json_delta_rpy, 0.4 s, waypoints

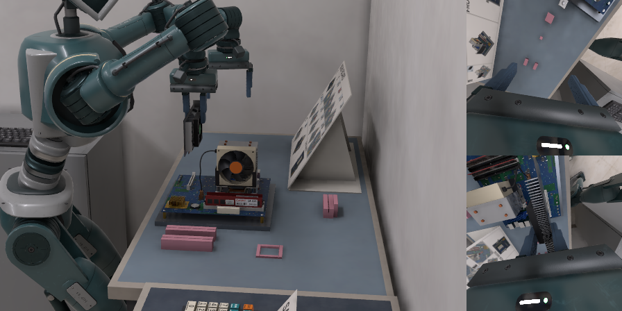R 313 -57 211, 4 8 -100, -94 33 -1, 27. L 445 154 213, 0 0 -100, -99 10 0, 103. Base. Camera 15 -1738 708, 22 92 -33, 97 -23 0

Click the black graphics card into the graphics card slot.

{"right": {"position": {"x": 0.0, "y": 0.0, "z": -60.0}, "rotation": {"roll": 0.6, "pitch": 2.1, "yaw": 0.7}, "grip": 0.00}, "left": {"position": {"x": 0.3, "y": -0.4, "z": 1.0}, "rotation": {"roll": 0.1, "pitch": 0.5, "yaw": 0.5}}, "base": {"forward": -0.1, "left": 0.0, "turn_left": 0.0}}
